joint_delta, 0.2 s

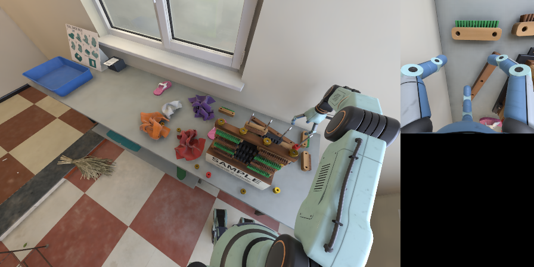R joints 27 63 46 4 59 -161, 612 -318 106, 8 -3 -100, -68 73 -8, 85, tips 0 -50 146, 44 25 147, -44 25 147. Torso joints 277. Base. Camera 42 220 774, 54 8 -84, 14 -99 0

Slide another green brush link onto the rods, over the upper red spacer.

R499500500499500501501t500499500i500500500m500500500 B488471500
